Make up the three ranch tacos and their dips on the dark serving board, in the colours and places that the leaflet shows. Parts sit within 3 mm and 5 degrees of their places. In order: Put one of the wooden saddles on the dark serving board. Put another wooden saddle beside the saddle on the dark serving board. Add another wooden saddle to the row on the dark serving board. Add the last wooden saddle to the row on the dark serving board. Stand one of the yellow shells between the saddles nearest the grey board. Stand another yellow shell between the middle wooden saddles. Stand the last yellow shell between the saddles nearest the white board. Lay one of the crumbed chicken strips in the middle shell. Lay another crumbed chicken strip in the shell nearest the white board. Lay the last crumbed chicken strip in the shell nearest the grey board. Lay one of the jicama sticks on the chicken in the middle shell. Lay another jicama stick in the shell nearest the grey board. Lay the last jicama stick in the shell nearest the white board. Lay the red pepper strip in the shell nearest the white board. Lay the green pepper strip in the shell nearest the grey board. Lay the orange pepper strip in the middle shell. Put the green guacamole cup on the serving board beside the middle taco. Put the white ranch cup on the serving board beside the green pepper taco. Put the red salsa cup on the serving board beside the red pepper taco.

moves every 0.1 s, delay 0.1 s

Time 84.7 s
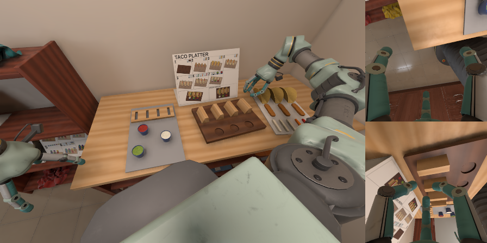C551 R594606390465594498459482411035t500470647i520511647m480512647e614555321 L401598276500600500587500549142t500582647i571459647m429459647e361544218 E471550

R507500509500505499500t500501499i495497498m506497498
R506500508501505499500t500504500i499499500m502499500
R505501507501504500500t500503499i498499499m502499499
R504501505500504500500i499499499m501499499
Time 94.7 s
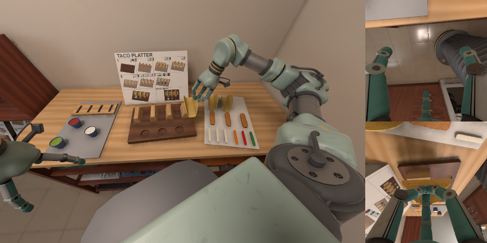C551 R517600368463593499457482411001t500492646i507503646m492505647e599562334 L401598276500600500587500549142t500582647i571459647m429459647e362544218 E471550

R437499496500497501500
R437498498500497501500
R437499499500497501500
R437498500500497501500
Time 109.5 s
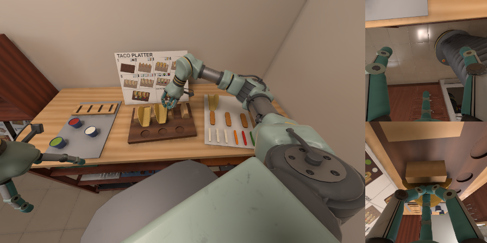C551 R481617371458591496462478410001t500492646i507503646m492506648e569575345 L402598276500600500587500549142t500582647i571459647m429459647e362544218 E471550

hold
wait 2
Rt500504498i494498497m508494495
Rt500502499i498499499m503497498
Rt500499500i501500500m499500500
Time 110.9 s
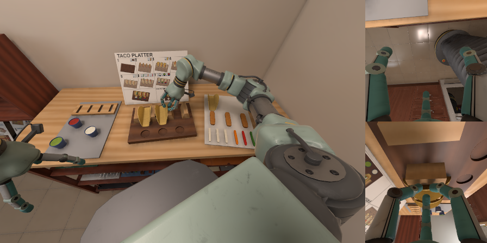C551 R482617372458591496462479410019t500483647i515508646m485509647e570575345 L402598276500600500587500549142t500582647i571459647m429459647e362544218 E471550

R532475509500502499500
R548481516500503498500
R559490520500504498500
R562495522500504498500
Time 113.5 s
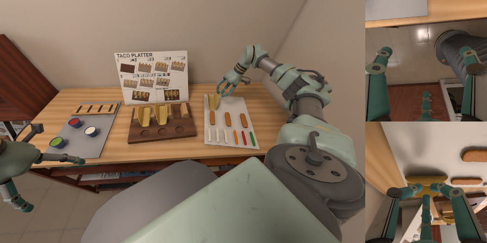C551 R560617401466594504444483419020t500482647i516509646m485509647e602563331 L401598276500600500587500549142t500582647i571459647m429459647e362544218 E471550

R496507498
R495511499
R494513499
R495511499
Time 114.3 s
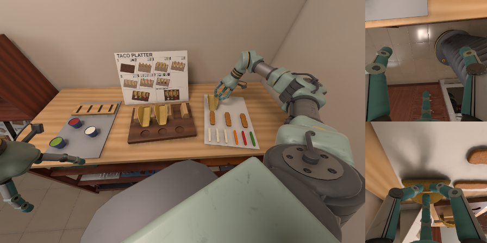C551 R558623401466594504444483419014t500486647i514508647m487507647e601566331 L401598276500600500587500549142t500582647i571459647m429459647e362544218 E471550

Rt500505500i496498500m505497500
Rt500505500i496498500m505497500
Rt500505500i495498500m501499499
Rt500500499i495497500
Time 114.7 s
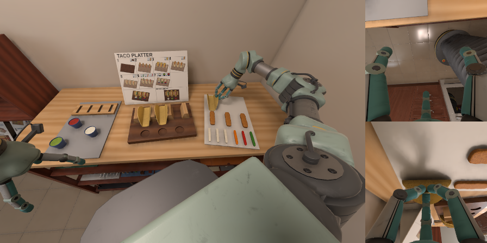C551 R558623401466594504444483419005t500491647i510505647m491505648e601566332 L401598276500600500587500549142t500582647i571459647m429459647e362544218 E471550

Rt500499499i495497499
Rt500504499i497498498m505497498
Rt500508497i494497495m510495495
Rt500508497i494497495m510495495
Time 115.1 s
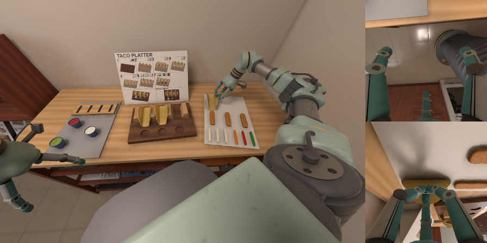C551 R558623401466594504444483419003t500492647i507503647m490505647e601566332 L401598276500600500587500549142t500582647i571459647m429459647e362544218 E471550

hold
hold
R500497498
R500492498i494497497
R499484498500499500500
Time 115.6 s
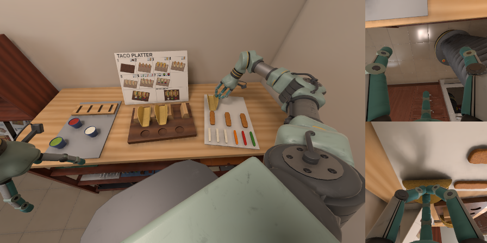C551 R558623401466594504444483419001t500493647i507503646m491506647e601566332 L401598276500600500587500549142t500582647i571459647m429459647e362544218 E471550

R498475498
R493467495500498500500
R483458491500496501500
R471456485500494501500
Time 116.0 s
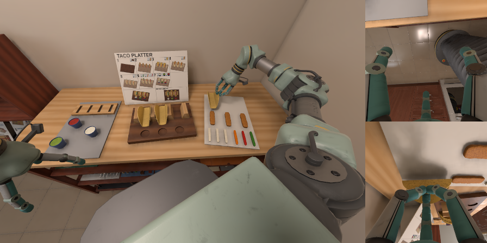C551 R557616400466594503445483418001t500493646i507504646m491506647e601563332 L401598276500600500587500549142t500582647i571459647m429459647e362544218 E471550

R459461480500494501500
R451472475500494501500
R447482473500493501500
R445490472500493502500
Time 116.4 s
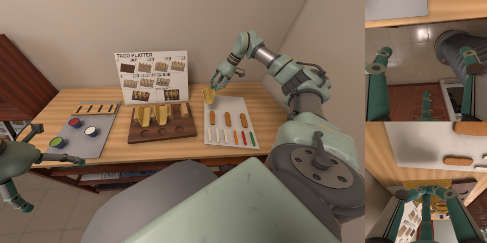C551 R544602394465593501451482415001t500493646i507504646m491506647e600559333 L401598276500600500587500549142t500582647i571459647m429459647e362544218 E471550

R444495472499493502500
R444497472499494502500
R444498472500493502500
R446500472500494502500
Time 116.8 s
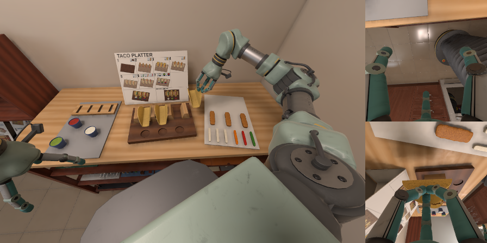C551 R524600384463593497459481411001t500493646i507504646m491506647e594561337 L401598276500600500587500549142t500582647i571459647m429459647e362544218 E471550

R451503474500494501500
R461507480499496501500
R476512487500497501500
R489516493
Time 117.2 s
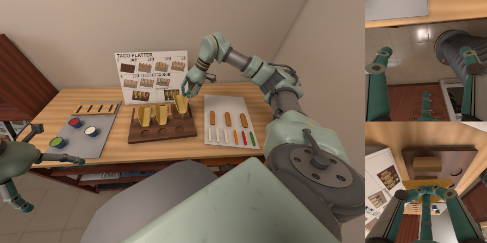C551 R506601375462592495466481408001t500493646i507504646m491506647e586564342 L402598276500600500587500549142t500582647i571459647m429459647e362544218 E471550

R498516497
R501512499
hold
hold
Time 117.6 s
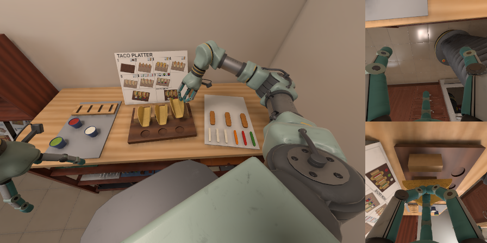C551 R503607374462592494467480408001t500493646i507504646m491506647e584567341 L402598276500600500587500549142t500582647i571459647m429459647e362544218 E471550

R500499499
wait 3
R500501499500501500500
R501506500500504501500
R501512500500505501500
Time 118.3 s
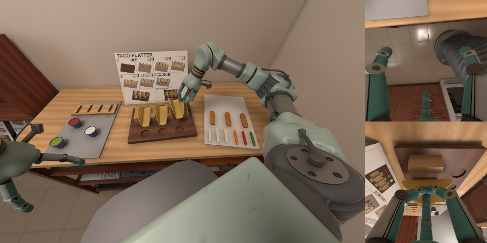C551 R503608374462592494467481408001t500493646i507504646m491506647e585568341 L402598276500600500587500549142t500582647i571459647m429459647e362544218 E471550

R501517500500505501500
R500518500
R500518499
R500515499
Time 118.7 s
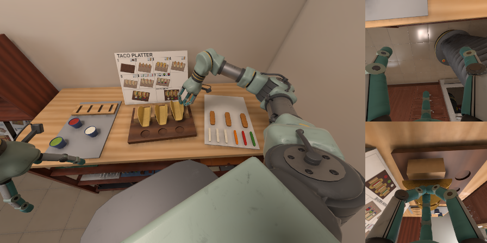C551 R503614375460592496462480410001t500493646i507504646m491506647e586571340 L402598276500600500587500549142t500582647i571459647m429459647e362544218 E471550

R500511499
R500506499
hold
R501500499
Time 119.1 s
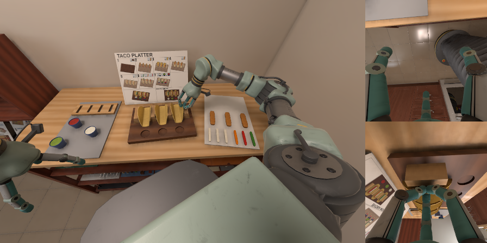C551 R503619375460592496462480410001t500493646i507504646m491506647e586573340 L402598276500600500587500549142t500582647i571459647m429459647e362544218 E471550

hold
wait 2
Rt500503498i496498498m505496497
Rt500501500i499500500m501499500
R500497499t500499500i501501500m499501500
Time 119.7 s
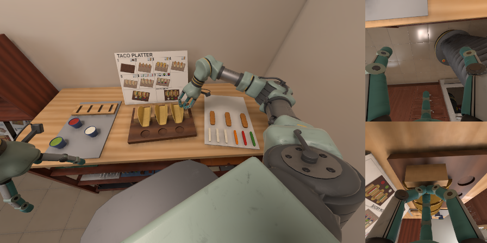C551 R503619375460592496462480410001t500493646i507504646m491506647e586574339 L402598276500600500587500549142t500582647i571459647m429459647e362544218 E471550

R501497499t500497500i502501500m498501500
R501496499t500496499i503502499m497502499
R501496499t500492500i506503500m495503499
R501495499t500492500i507504500m494503499
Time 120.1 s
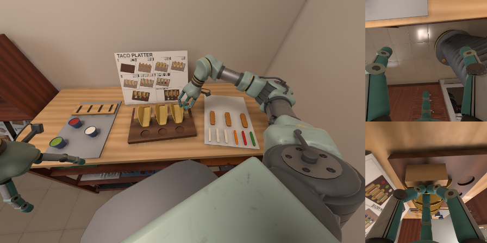C551 R503619375460592497462480410006t500490646i509505646m489507647e586573339 L402598276500600500587500549142t500582647i571459647m429459647e362544218 E471550

R502494498i505503501m497501500
R503492498
R503490499
R503486499
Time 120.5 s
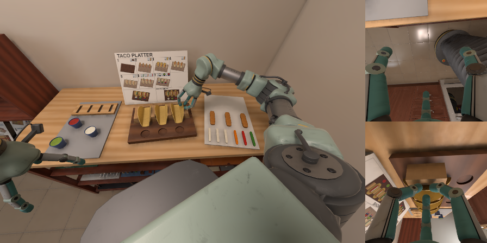C551 R504617375460592497462480410019t500482646i515508646m484509647e587572339 L402598276500600500587500549142t500582647i571459647m429459647e362544218 E471550

R503481499
R504476499500501500500t500493500i506504500m494503500
R507470498t500485500i513508500m487507500
R511465497500502499500t500478500i520512500m480511500
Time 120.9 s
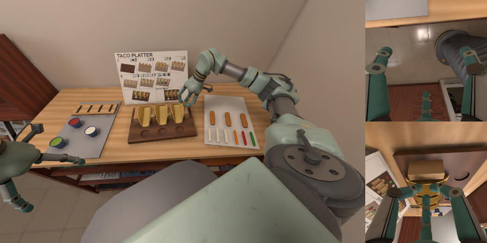C551 R505611375460592497462480410022t500481646i516509647m484509647e587570340 L402598276500600500587500549142t500582647i571459647m429459647e362544218 E471550

R517465496500502498500t500475500i523514500m477513500
R522468495500502498500t500474500i524514500m476514500
R527472495500502498500t500473500i525514500m476514500
R531476494500502498500t500475500i523513500m478513500
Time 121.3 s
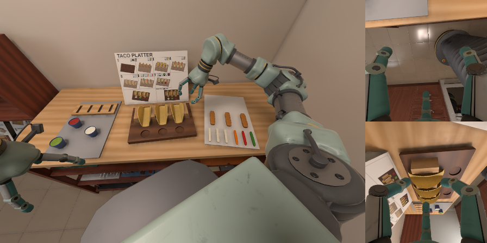C551 R510599374462592498459481411079t500452647i540523647m460523647e591563339 L402598276500600500587500549142t500582647i571459647m429459647e362544218 E471550

R535480493500502498500m485509499
R536484493499502499500
R538488493500502499500
R538491493500502498500
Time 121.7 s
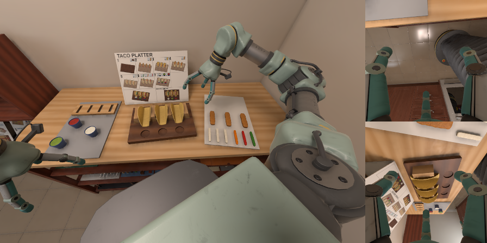C551 R522592372464593499456482412128t500427647i562536647m438536647e599558334 L402598276500600500587500549142t500582647i571459647m429459647e362544218 E471550

R539493492500502498500
R538495492500502498500
R539497492500502498500t500501500
R539498492500502498500
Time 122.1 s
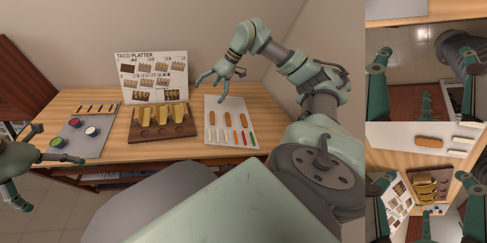C551 R536589370465594500453483413130t500427647i563536647m438536646e609556327 L401598276500600500587500549142t500582647i571459647m429459647e362544218 E471550

R539499493499502498500
R538501493500502499500
R538504493500502498500
R538507492500502498500
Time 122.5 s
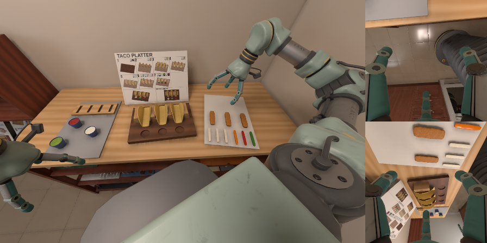C550 R549589368467594500451483414129t500428647i563536647m438536646e617553318 L401598276500600500587500549142t500582647i571459647m429459647e362544218 E471550

R537509492500502498500
R536512493500502498500
R534516493500502498500
R532520493500503498500
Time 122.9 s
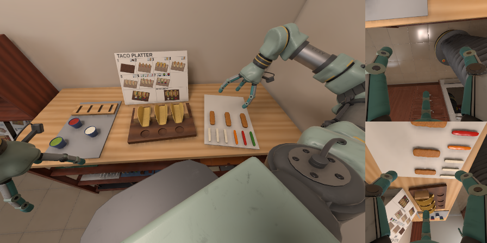C550 R563593366469595501449484416129t500428647i563536647m438536646e624551309 L401598276500600500587500549142t500582647i571459647m429459647e362544218 E471550

R529524493
R525528494500502498500
R521531495500502498500
R516533496500502498500
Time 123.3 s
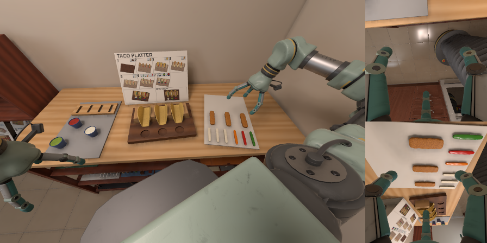C550 R576602364471596502446485417129t500428647i563536647m438536646e628549301 L401598276500600500587500549142t500582647i571459647m429459647e361544219 E471550

R512534497500502499500
R508533497500502499500
R505530497500502499500
R503526498
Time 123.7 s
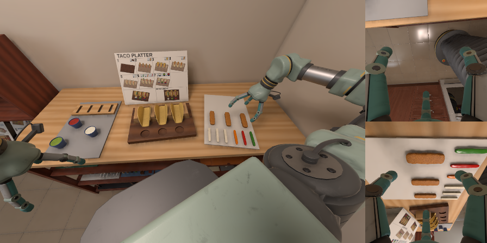C550 R581615363473596502443486419129t500428647i563536647m438536646e629548299 L401598276500600500587500549142t500582647i571459647m429459647e361544218 E471550

R501520499500501499500
R500515499
R500509498
R500505498
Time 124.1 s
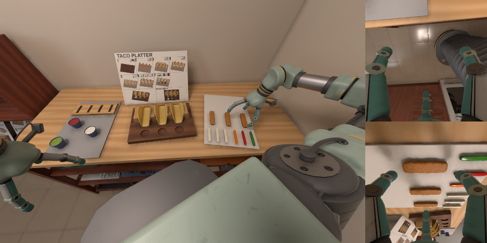C550 R582623363474596502442486420129t500428647i563536647m438536646e628549301 L401598276500600500587500549142t500582647i571459647m429459647e361544219 E471550

hold
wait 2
R499499499
hold
hold
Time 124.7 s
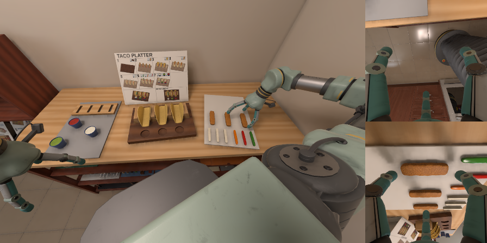C550 R582626363474597502442486420129t500428647i563536647m438536646e628549301 L401598276500600500587500549142t500582647i571459647m429459647e361544218 E471550

hold
R500500499t500499500m499501500
R499505500501499500500
R499510501
R499513500
R499512500
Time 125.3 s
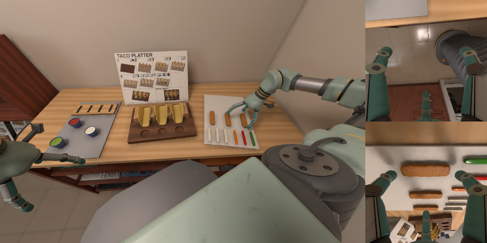C550 R581628363474597503443487419131t500427647i563536647m437537646e628550302 L401598276500600500587500549142t500582647i571459647m429459647e361544219 E471550

R499509499
R500505499t500507500i495497500m506496500
R500502498t500513500i491495500m511494500
Ri490495500m511494500
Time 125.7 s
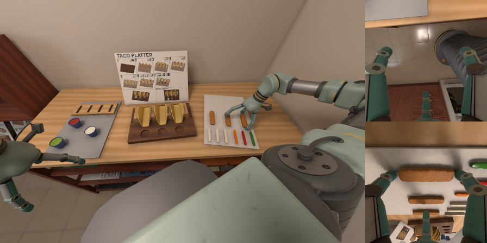C550 R581632363474597503443487419129t500428647i563536647m438536646e627551303 L401598276500600500587500549142t500582647i571459647m429459647e361544218 E471550

Rt500504500i499499500m505497500
Rt500496500i499498500
Rt500499501i495495501m504497501
Rt500500501
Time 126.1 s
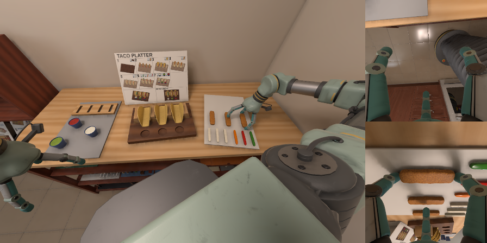C550 R581632363474597503443487419115t500434647i558536646m447531646e627551303 L401598276500600500587500549142t500582647i571459647m429459647e361544219 E471550

Rt500504500i492494501m506496500
Rt500505500m505497500
hold
hold
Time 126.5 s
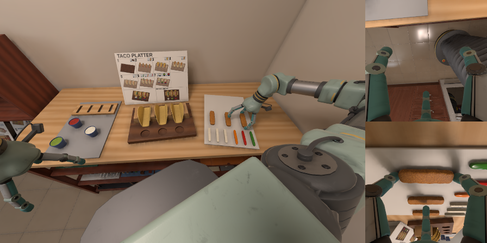C550 R581632363474597503443487419109t500433647i556535646m453527647e627551303 L401598276500600500587500549142t500582647i571459647m429459647e361544219 E471550

hold
R500497499
R500492499
R499483499i495495501
R496472498
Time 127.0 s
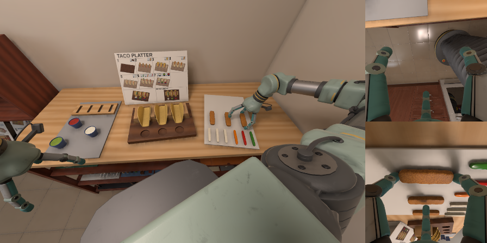C550 R581632363474597503443487419108t500433647i555535647m454526647e627551303 L401598276500600500587500549142t500582647i571459647m429459647e361544218 E471550

R488463496501499500500
R475457491501498500500
R460457487500496500500
R449463485500496500500
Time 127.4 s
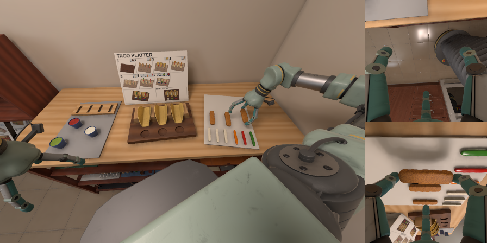C550 R577620362474596503444487418107t500433647i555535647m454526647e628549301 L401598276500600500587500549142t500582647i571459647m429459647e361544218 E471550

R442471485500496500500
R439479485500496500500
R437484487500496500500
R436489488499496500500
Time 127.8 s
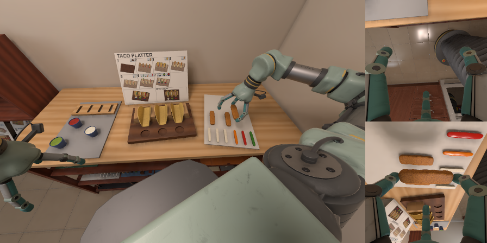C550 R558609357474597502448488416107t500433647i555535647m454526647e624552308 L401598276500600500587500549142t500582647i571459647m429459647e362544219 E471550

R435492491499497500500
R434494494500497500500
R433496497500496500500
R433497501500496500500i496494501
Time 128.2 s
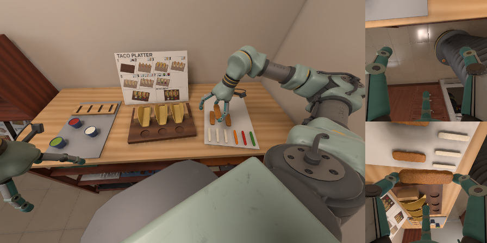C550 R537606354475597500451487414107t500433647i555535647m454526647e612559324 L401598276500600500587500549142t500582647i571459647m429459647e362544218 E471550

R434498504500496500500
R435498507501496501500
R436499510501496501500
R436499513500497501500
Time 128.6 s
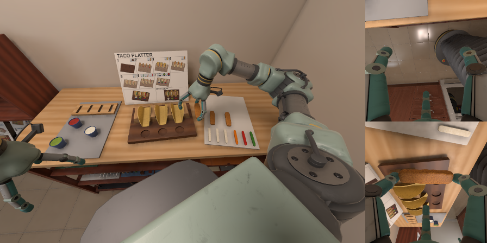C551 R510606355475597499456487411107t500433647i555534647m454526647e591565339 L401598276500600500587500549142t500582647i571459647m429459647e362543218 E471550

R436499515500497500500
R437499518500496500500
R438500519501496500500
R441504520501496500500
